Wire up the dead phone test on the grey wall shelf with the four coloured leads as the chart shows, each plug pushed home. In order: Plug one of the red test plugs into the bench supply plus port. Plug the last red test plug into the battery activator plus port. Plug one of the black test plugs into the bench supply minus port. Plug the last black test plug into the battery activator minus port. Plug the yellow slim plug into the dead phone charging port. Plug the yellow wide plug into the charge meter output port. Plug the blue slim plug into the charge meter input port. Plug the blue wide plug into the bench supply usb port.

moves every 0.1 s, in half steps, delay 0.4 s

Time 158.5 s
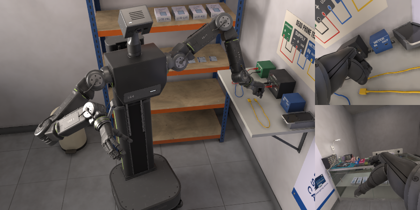C536 R465678434579552469483470406081t513490603i518589604m503590605r489590602l476588586e372704485 L634733582527596490411520459000t518463568i515462604m505463563r492467556l481468550e576637612

L452444497i500499500e445490546
L468462498e461496534
L482480499i500499500
hold
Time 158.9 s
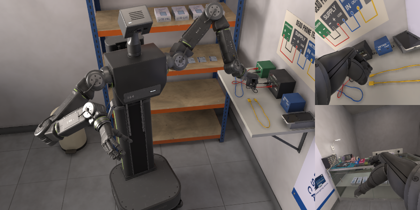C536 R465678434579552469483470406081t513490603i518589604m503590605r489590602l476588586e372704485 L622717580527596490411521459000t518463568i515462604m505463563r492467556l481468550e564625617

hold
L498498501i499500500
hold
Li500499501
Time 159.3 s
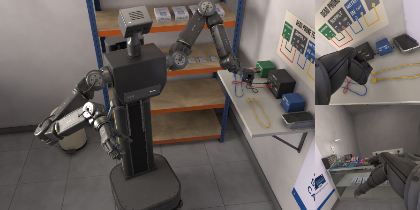C536 R465678434579552469483470406081t513490603i518589604m503590605r489590602l476588586e372704485 L617711580527596490411520459000t518463568i515463604m505463563r492467556l481468550e557624624

L503508508i500498501
L511526514501500502500i500498501
L521550527504500502500
L532572536507502502500
L538588544508502504500
L541598549508500504500
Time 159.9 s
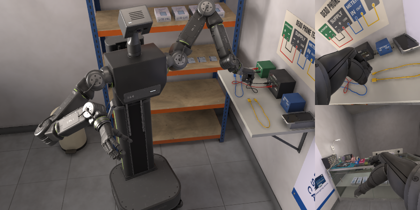C536 R465678434579552469483470406081t513490603i518589604m503590605r489590602l476588586e372704485 L617711580526596490411520459000t518463568i515462604m505463563r492467556l481468550e556624624

L541600549508500504500
L539598548508500504500
L531588539507500502500
L518576526506500501500
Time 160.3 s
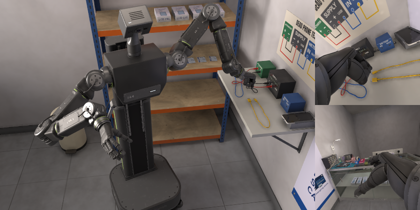C536 R465678434580552469484470406081t513490603i518589604m503590605r489590602l476588586e372704485 L622722585525597493410520461000t518463568i515460605m505463563r492467556l481468550e563631624

L512558516
L513540507
L522524505
L532510505
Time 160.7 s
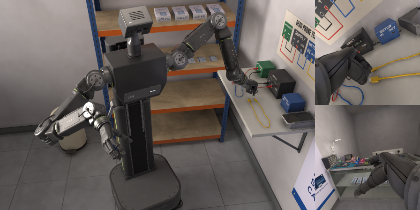C536 R465678434579552469484470406081t513490603i518589604m503590605r489590602l476588586e372704485 L629739593522598497410519462000t518463568i515460605m505463563r492467556l481468550e572641622

L529492505
L518470503
L494450515
L468432533
